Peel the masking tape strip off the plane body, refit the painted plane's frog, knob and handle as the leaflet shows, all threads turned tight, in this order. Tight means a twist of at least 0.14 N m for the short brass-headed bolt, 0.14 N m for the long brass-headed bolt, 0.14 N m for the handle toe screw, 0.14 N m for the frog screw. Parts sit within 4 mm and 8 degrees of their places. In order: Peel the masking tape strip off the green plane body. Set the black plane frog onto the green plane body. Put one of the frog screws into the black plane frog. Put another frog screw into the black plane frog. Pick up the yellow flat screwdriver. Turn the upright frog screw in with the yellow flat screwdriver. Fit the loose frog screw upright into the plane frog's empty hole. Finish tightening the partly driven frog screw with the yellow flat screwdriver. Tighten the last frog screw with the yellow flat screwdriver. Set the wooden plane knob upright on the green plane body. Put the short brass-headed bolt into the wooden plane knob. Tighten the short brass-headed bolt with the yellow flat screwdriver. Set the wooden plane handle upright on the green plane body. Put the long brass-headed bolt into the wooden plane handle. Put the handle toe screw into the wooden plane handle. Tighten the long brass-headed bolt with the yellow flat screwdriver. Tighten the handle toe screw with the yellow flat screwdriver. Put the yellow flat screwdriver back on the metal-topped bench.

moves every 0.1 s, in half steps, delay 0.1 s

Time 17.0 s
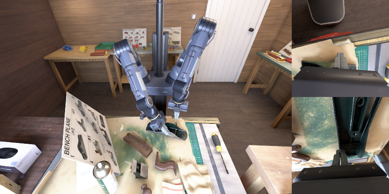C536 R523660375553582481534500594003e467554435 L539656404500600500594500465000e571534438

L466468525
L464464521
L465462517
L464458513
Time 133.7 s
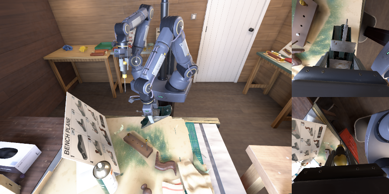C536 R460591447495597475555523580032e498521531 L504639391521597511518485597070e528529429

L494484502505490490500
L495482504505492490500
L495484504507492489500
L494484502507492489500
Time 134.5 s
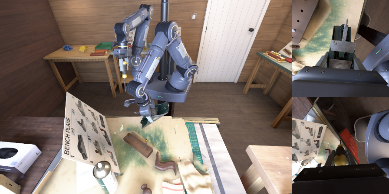C536 R460591447495597475555523580032e498521531 L502637391530593521506476597070e522534427

L495488504496502495500
L489486505495502489500
L486486508494502485500
L487486506494502485500
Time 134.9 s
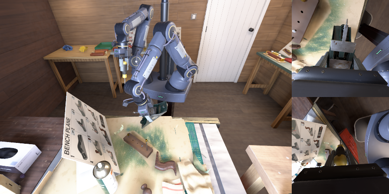C536 R460591447495597475555523580032e498521531 L500637391535592518505479598070e520535428

L487486506494502487500
L488484508494502487500
L488486508494502485500
L488486508494502485500
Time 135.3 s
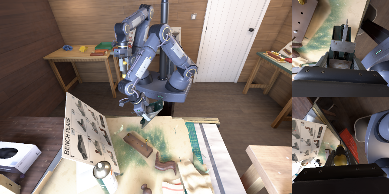C536 R460591447495597475555523580032e498521531 L497636392544589514505483598070e515537432

L488488508494502487500
L489488505495502489500
L491488505495502489500
L491488505495502489500
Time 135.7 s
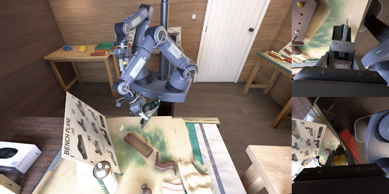C536 R460591447495597475555523580032e498521531 L495635393551585509505486599070e510540435

L492490507497502488500
L490490507497502488500
L489488505495502489500
L490488507495502489500
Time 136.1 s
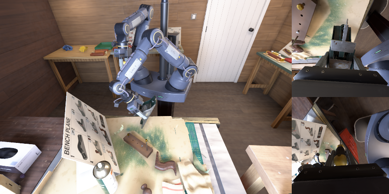C536 R460591447495597475555523580032e498521531 L493634394558581506505489599070e506543437

L490488507495502489500
L492490507497502488500
L495490504498500492500
L499492502
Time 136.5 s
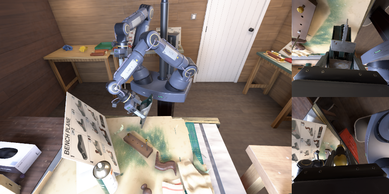C536 R460591447495597475555523580032e498521531 L491634395563577503506491599070e502546439

hold
hold
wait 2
L502490501
hold
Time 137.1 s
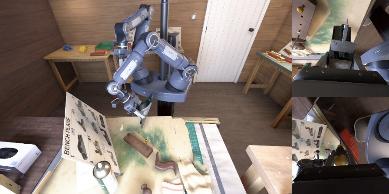C536 R460591447495597475555523580032e498521531 L491634395563577503506492599070e502546439

hold
L501492502
L501492502499500496500
hold
